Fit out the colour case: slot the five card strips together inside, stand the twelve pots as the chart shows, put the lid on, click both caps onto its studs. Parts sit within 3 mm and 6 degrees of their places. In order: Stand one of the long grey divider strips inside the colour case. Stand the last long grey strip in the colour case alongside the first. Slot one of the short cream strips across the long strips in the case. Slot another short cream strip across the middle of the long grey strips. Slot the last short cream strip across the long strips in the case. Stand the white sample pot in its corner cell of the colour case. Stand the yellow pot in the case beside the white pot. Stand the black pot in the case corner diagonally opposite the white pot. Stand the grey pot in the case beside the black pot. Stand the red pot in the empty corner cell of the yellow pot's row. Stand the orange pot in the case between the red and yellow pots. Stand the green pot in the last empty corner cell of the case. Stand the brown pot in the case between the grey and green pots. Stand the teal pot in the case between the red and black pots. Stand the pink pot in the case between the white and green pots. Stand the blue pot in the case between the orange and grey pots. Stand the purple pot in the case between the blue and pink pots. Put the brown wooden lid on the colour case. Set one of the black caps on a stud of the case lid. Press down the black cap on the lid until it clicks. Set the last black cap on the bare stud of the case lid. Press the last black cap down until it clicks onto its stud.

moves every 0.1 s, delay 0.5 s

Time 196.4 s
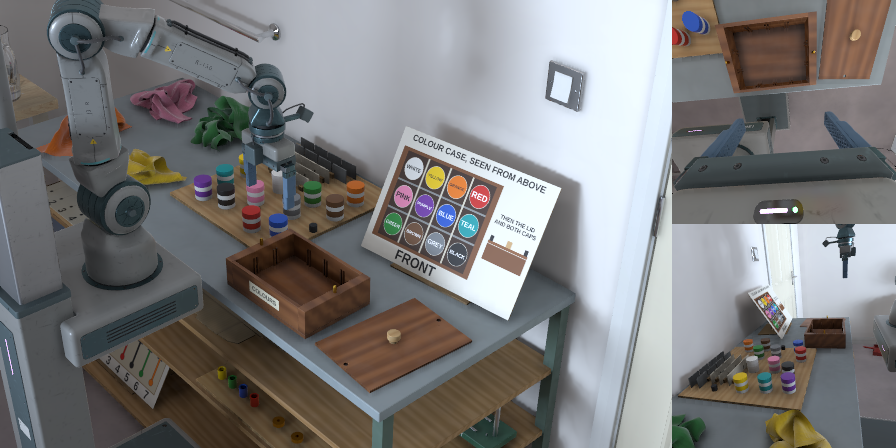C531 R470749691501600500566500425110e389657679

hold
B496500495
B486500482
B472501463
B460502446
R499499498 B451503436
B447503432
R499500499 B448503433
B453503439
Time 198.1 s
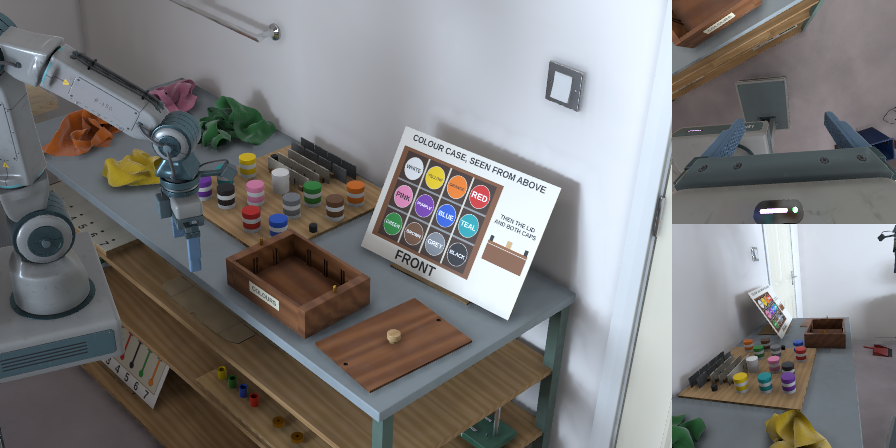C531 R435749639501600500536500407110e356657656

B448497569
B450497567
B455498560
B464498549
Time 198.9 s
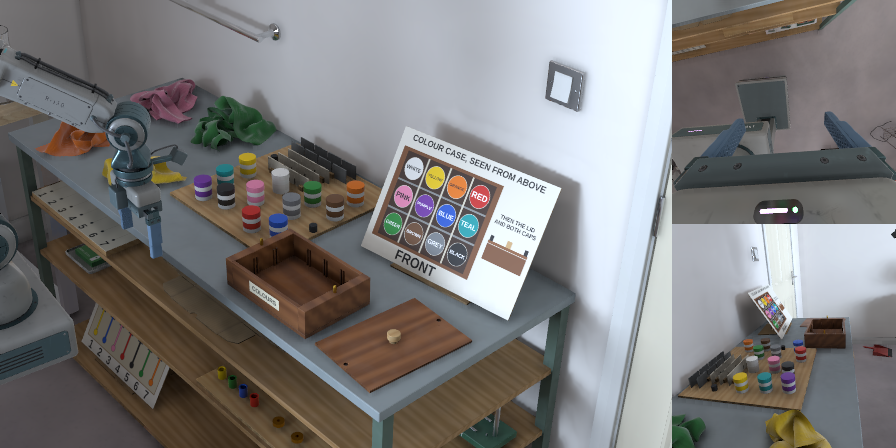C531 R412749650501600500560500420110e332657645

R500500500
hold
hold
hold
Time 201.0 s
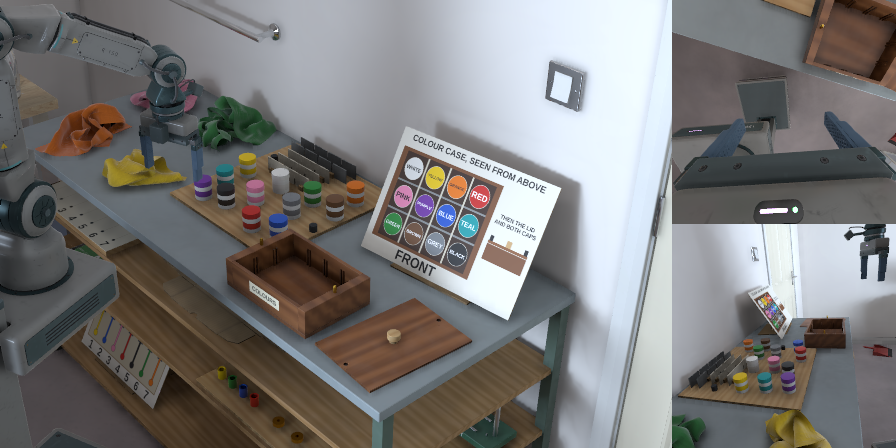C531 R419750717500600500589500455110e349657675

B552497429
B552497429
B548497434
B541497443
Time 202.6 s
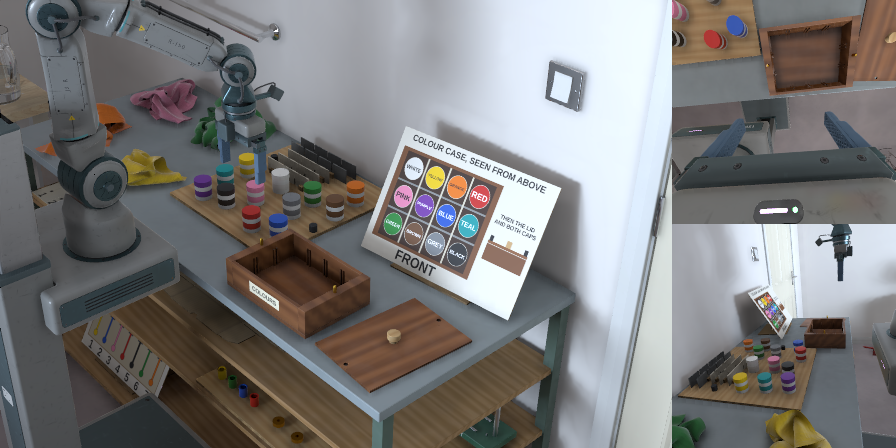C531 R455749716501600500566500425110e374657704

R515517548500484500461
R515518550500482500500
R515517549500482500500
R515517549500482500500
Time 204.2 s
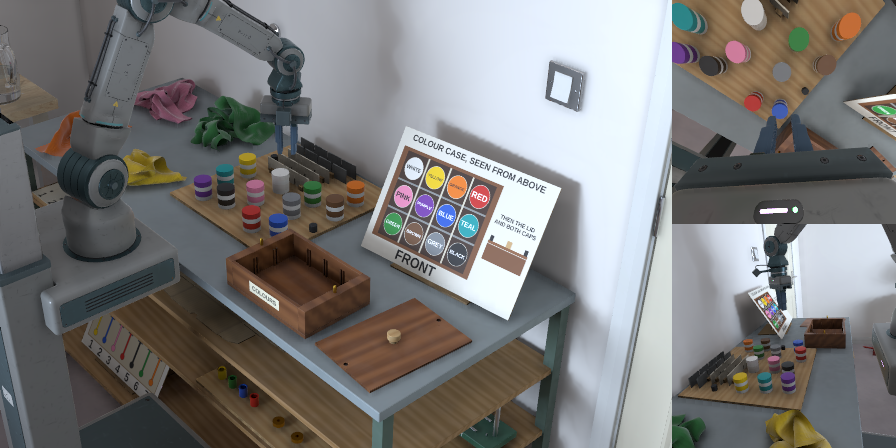C531 R475773782500600500600500492020e408668747

R515517550500481500500
R516517549501481500500
R516517549501481499500
R515518548500482499500
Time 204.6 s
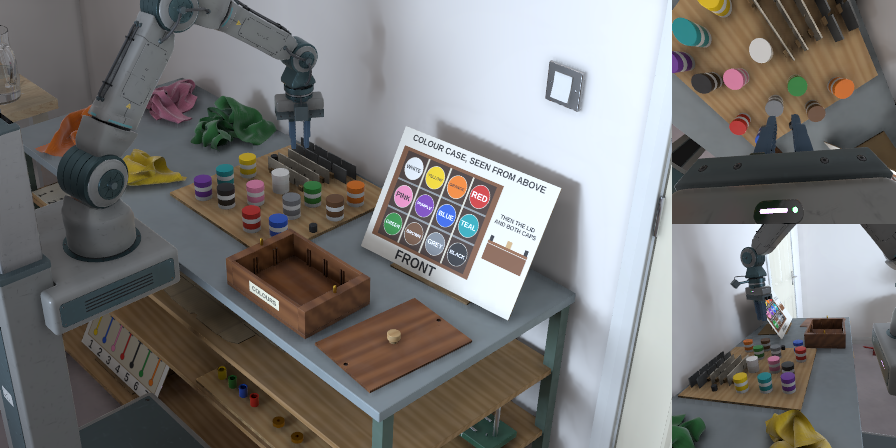C531 R481780803500600500598500520020e418678759

R514523546500485500500
R513528541501488500500
R510529527501493500500
R505525514
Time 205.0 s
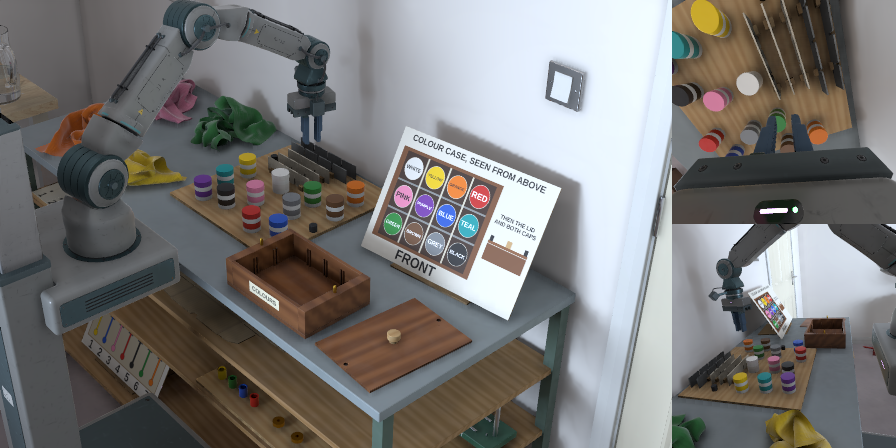C531 R489788827499600500587501549020e429698774

R502514505
hold
hold
hold
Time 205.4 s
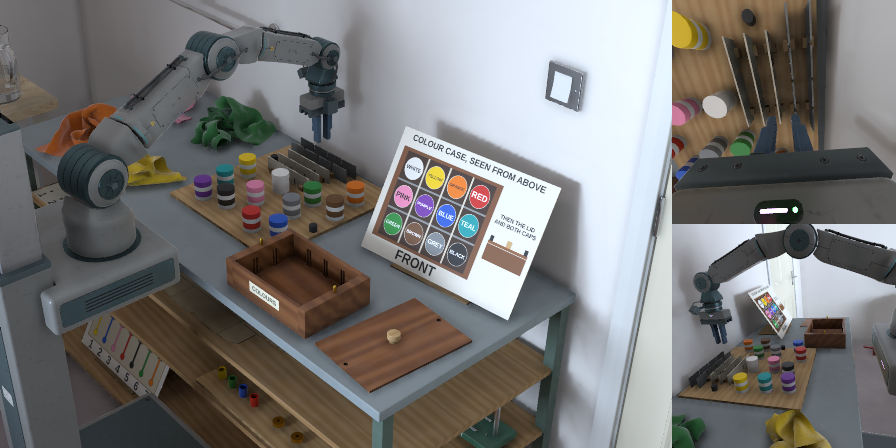C531 R494799845499600500575501566020e436721783

R500508500
R500518501
R500526501
R500528500
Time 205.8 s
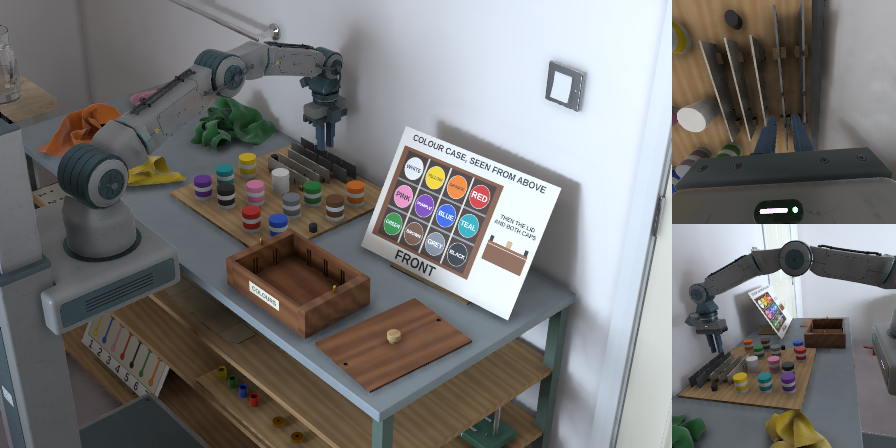C531 R495804847500600500575500567020e437725784

R500523499501500499500
R500515500
R500507500
hold
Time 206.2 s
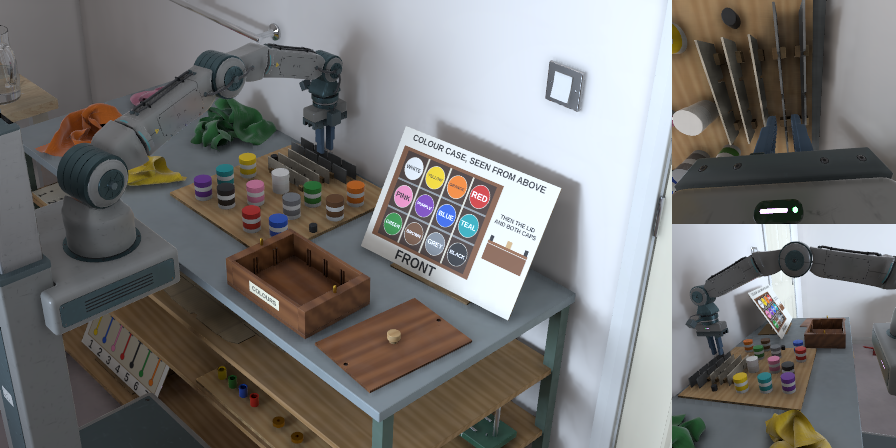C531 R495809847500600500575500567020e437728785

hold
R500499500500500500480
hold
hold
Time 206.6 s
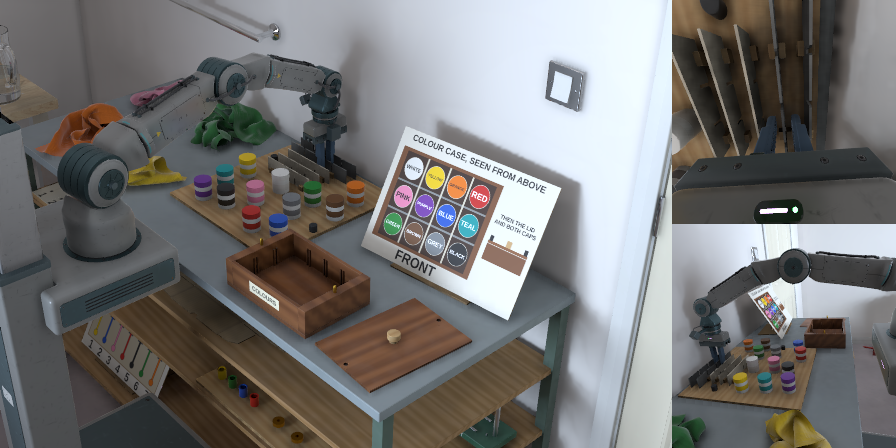C531 R495817847500600501575499567020e438731785

hold
R500497500
R500486500
R500472500
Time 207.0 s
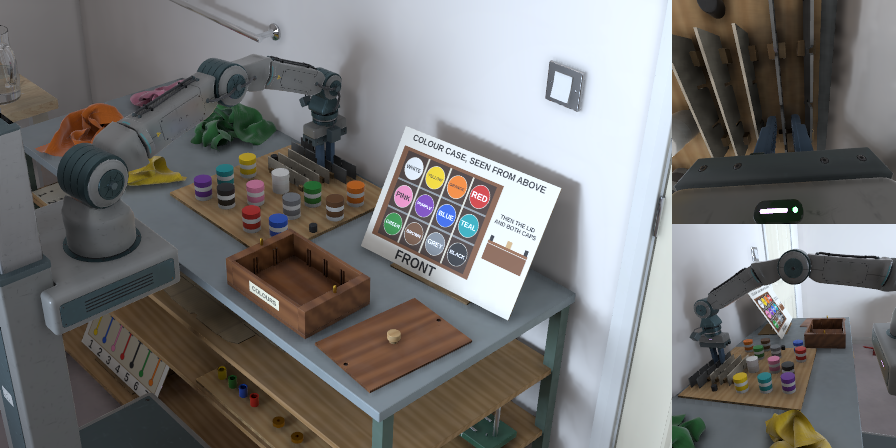C531 R495818847500600501575499567009e438731785

R499458496
R499452490
R498458474e491453485
R496471459500500501500e489447478
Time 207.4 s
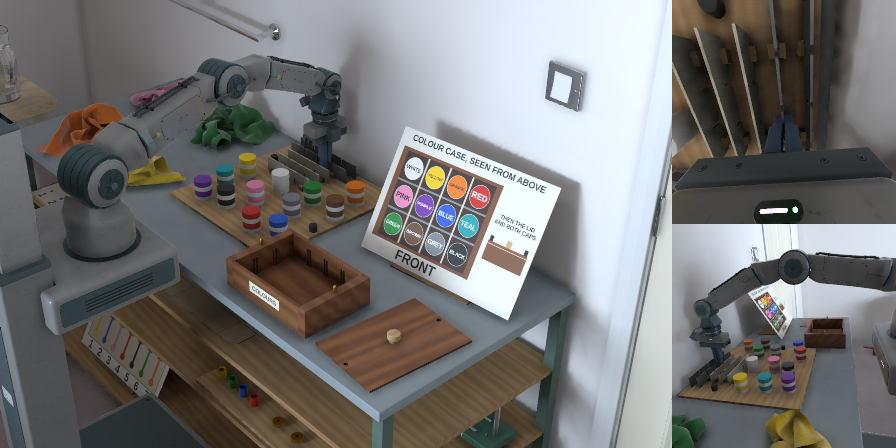C531 R495817847500600501575499567002e438731785

R494485449
R494495445
R494500444500500501500
R494500444
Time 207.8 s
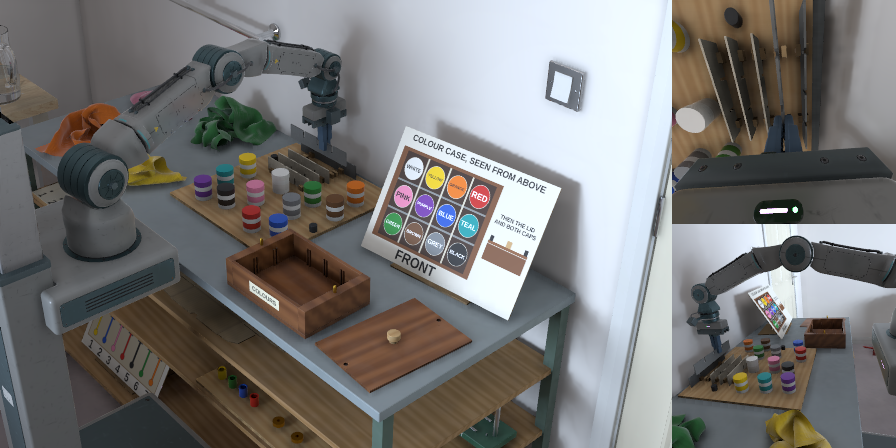C531 R494799844501600501575499567002e435715781

R494500444
R494500444
R494500444500500501500
R495500444
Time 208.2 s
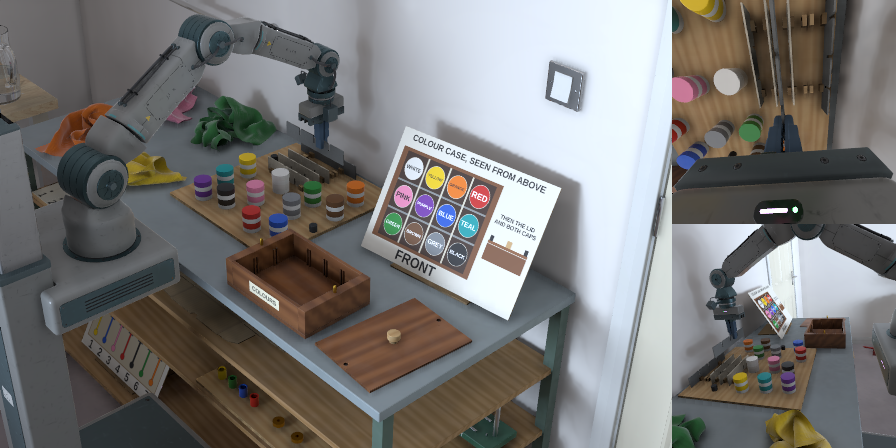C531 R492794823500600502575499567002e432695769

R495500445
R494500445500500501500
R494499445
R495499444e495487475
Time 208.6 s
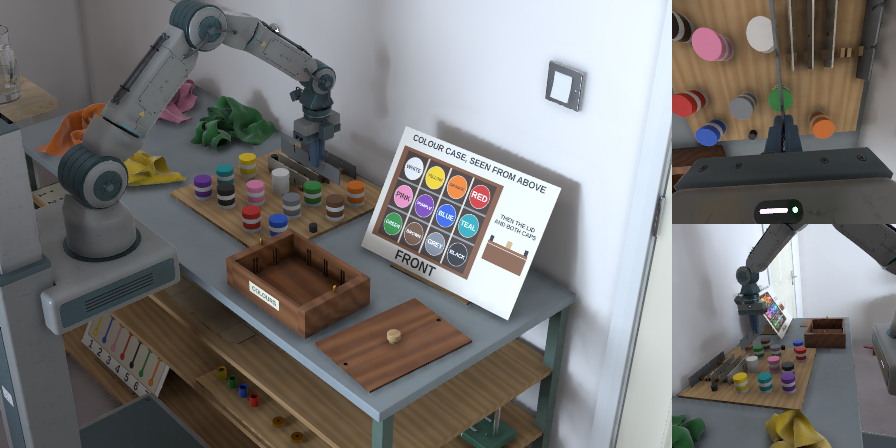C531 R490794799500600502575499567002e430684756

R494500445500499501500e495489476
R494500445e496490475
R494500445e497491474
R494500445e497492475
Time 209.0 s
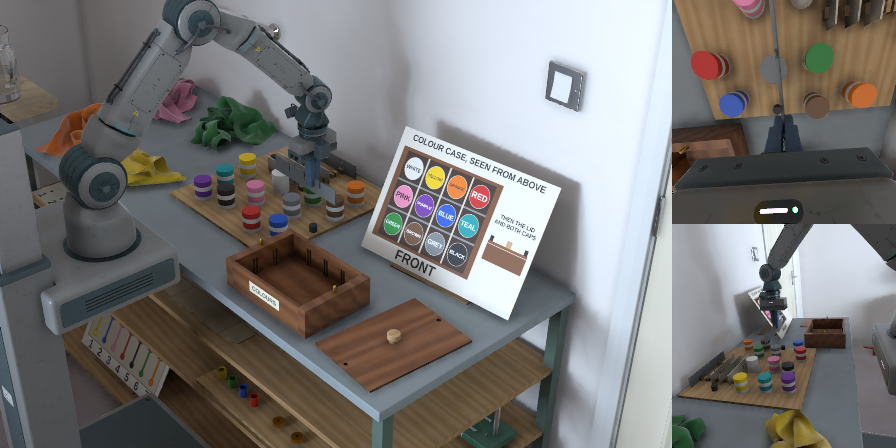C531 R488794776499600503575499567002e429677744

R494500445500500501500e498494475
R495500445e498495475
R495500445501500500500e498496476
R494500445
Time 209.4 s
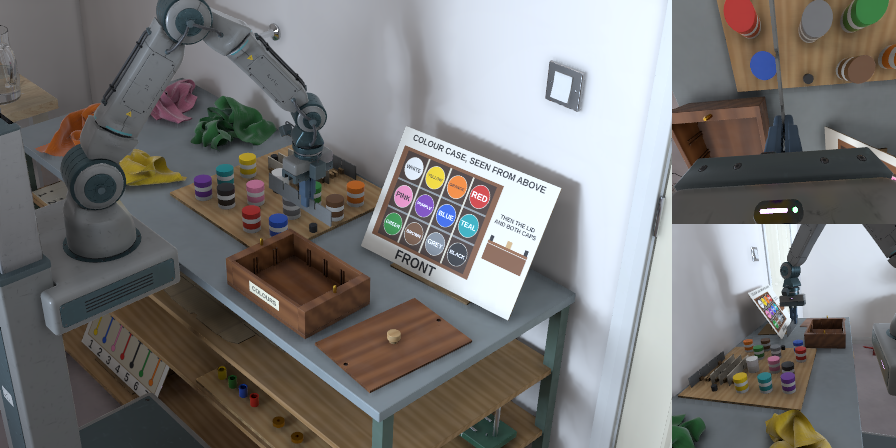C531 R486794752498600503574500567002e427672733

R494501446500500501500
R495504449
R496510462
R497514477
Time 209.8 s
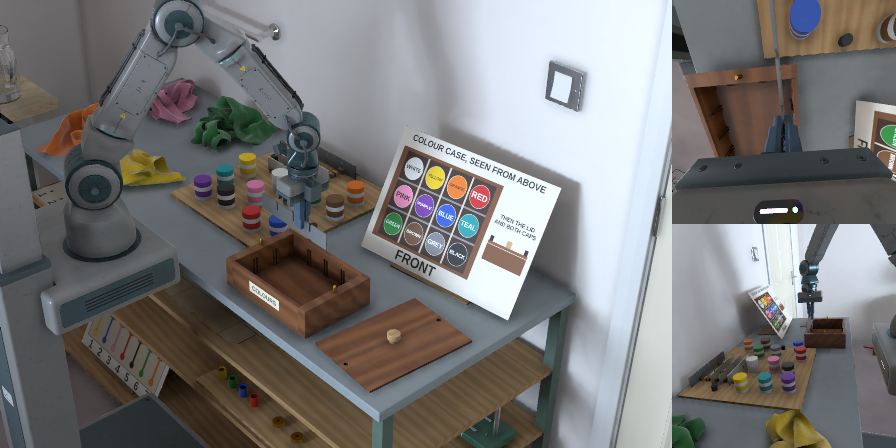C531 R484794731497600503574500567002e426670725

R499510491
hold
hold
hold
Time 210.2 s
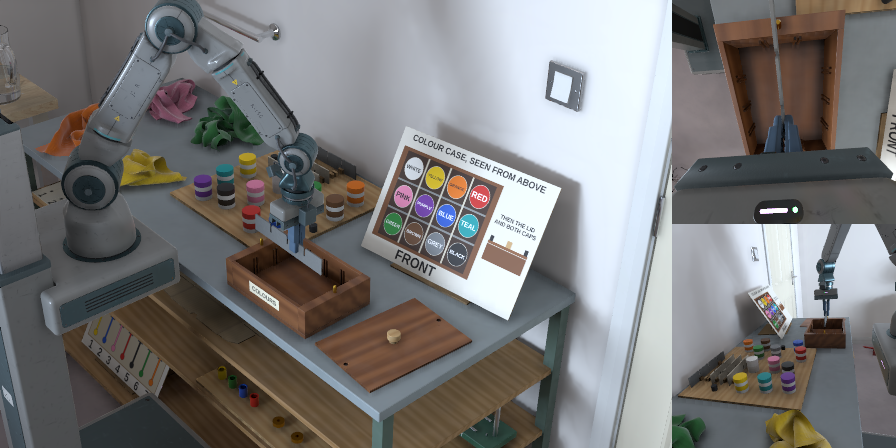C531 R482795708497600504574500567002e426670715

hold
R501502500
R502504500500500499500
R502507499
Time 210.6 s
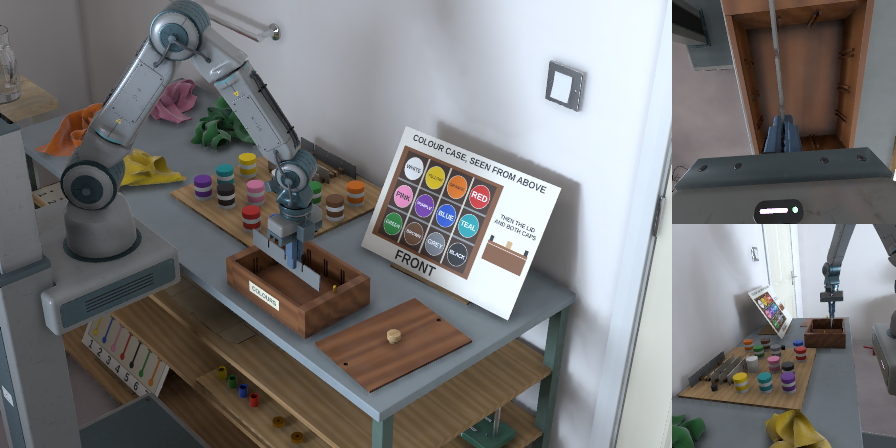C531 R481799702497600504574500567002e429671712

R501509499
R501508499
R502506499
R501506499
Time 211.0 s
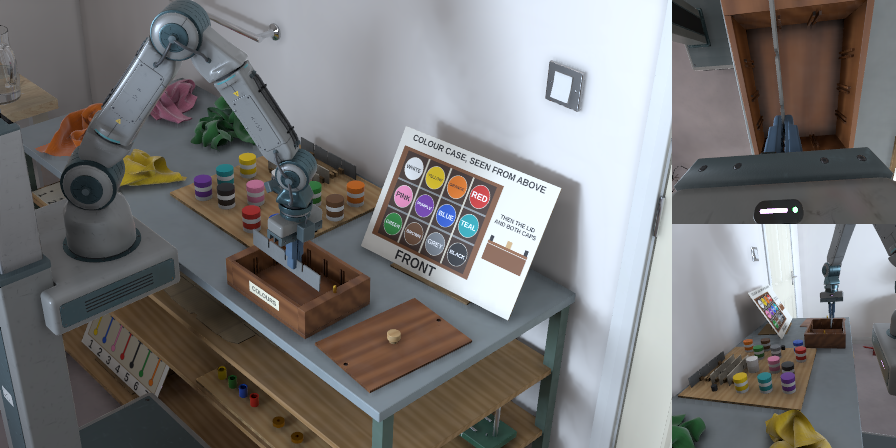C531 R481799702497600503574500567002e429671712

R500508499
R500510500499500499500
R500512500498500498500
R500515501497500497500
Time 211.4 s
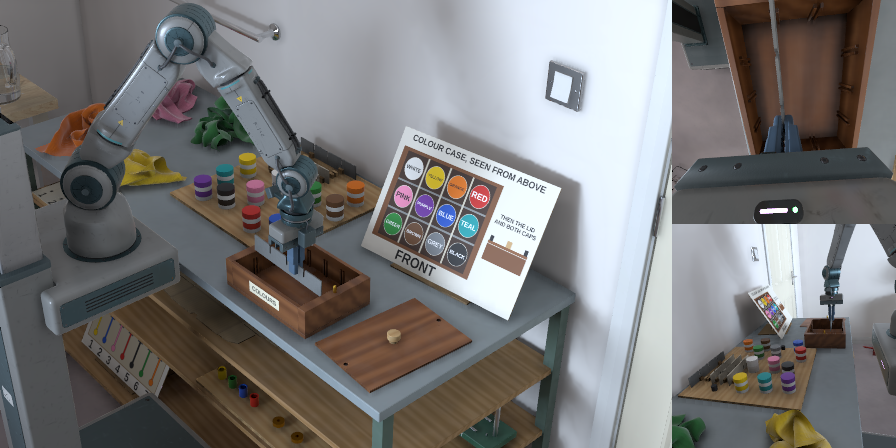C531 R482802702497600504574500567002e431673712

R500518501
R500520501499500499500
R500518500
R500514500
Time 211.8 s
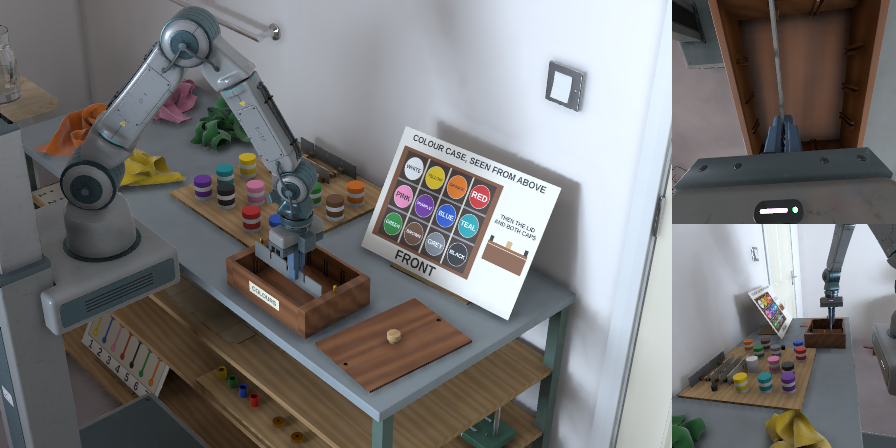C531 R482807702499600502574499567002e434675712

R500509500
hold
hold
R500501500500500500518
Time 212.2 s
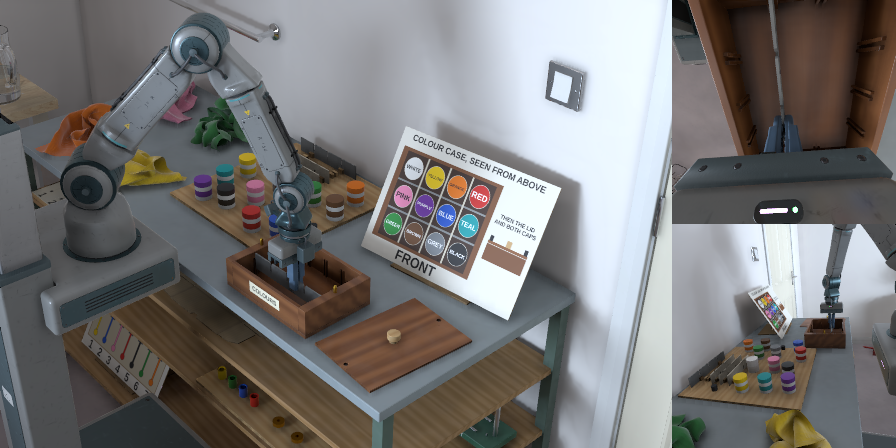C531 R482815702501600500574499567002e439679712

hold
hold
hold
R500497500
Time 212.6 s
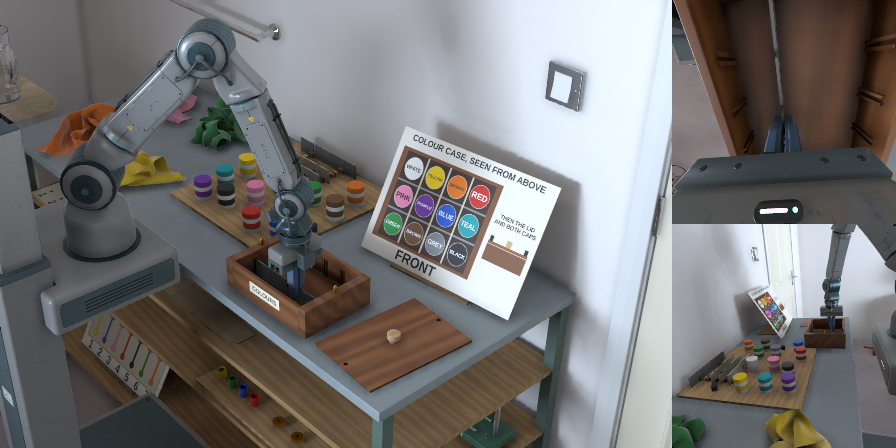C531 R482817702501600500574499567002e441680711

R500486500
R500473502
R500463510
R502460520e472479518
R504471535500500500500
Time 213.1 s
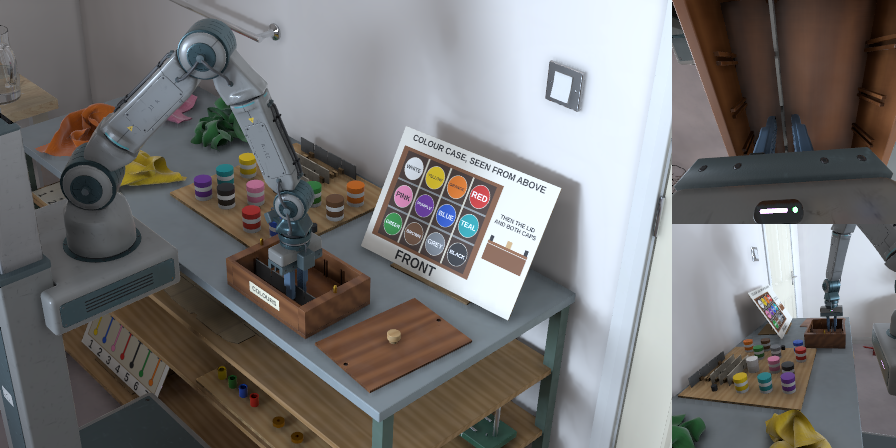C531 R482817702501600500574499567020e441680711

R506486548501500499500
R508496554
R508499555501500499500
R507500556501500499500
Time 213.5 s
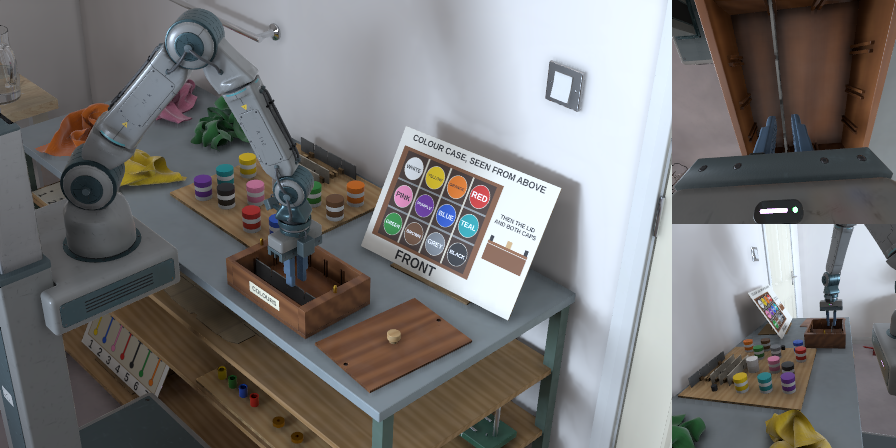C531 R482805705501600500574499567020e431673715

R507500556501500499500
R507500555501500499500
R507500555501500499500
R507500555502500499500
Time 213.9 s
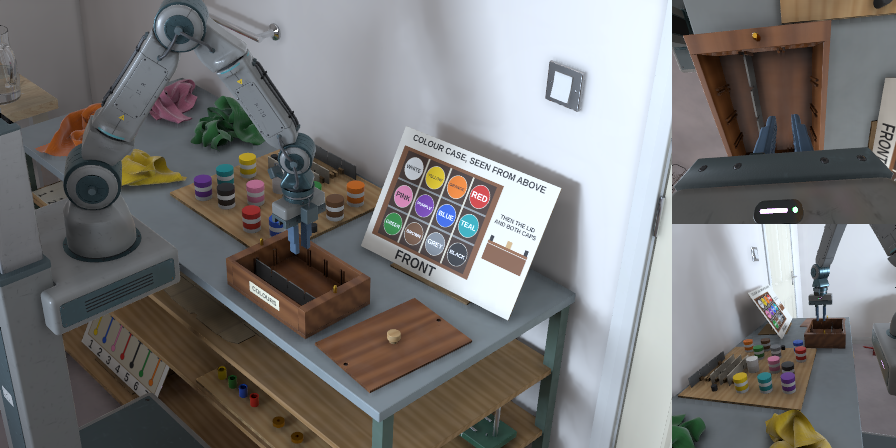C531 R484799722502600501574498567020e428671723

R507500555e500509528
R507500554501500499500
R507500555501501498500
R507500554
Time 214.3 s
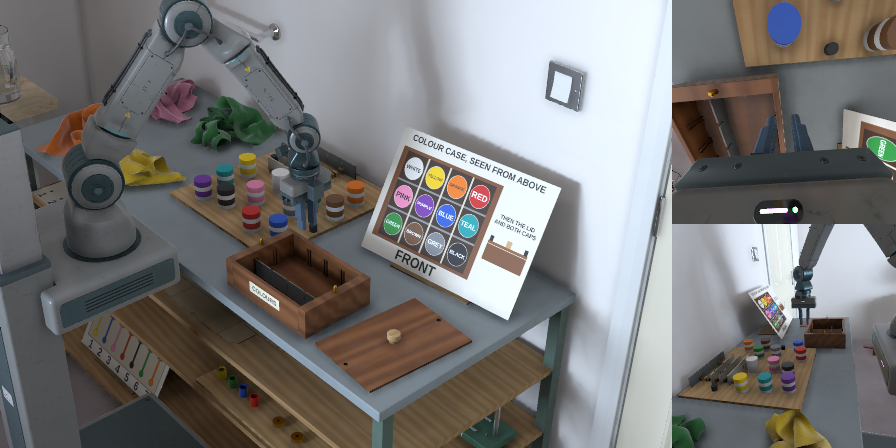C531 R487799749503600502574496567020e429674736

R507500555501500499500
R507500555502500499500
R507500555502500498500
R507500555
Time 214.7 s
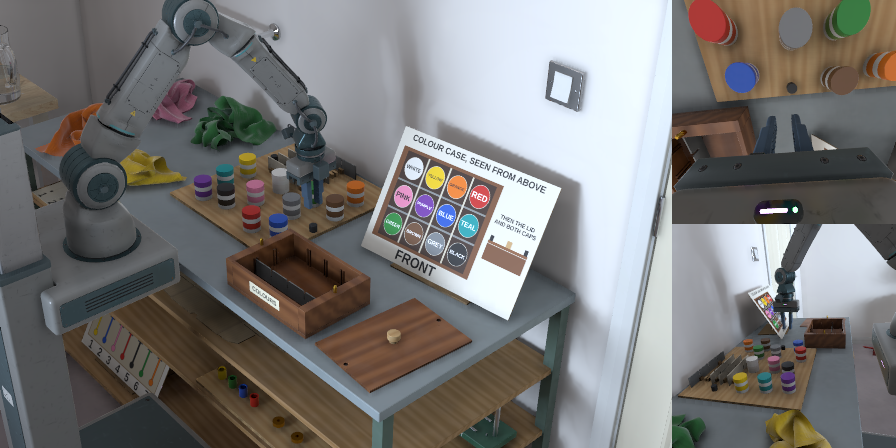C531 R490799772505600504574494567020e429679748

R507500556501500499500
R507500555501500499500
R507499554502500498500
R507500555e501530528
